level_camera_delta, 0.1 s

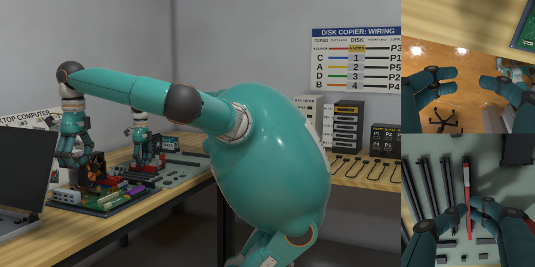R -234 459 1740, 1 100 1, 47 -1 88, 1, tips 0 -9 145, 12 9 146, -12 9 147. L -319 306 1128, 0 100 0, 33 0 95, 27, tips 0 23 129, 12 -21 130, -12 -22 130. Base. Camera 500, 0 19 98, 100 1 0

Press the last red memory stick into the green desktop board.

R500493499500500500499t500517490i500485493m500485492 L500500500500500500501t500500500i500500500m500500500 B500500500
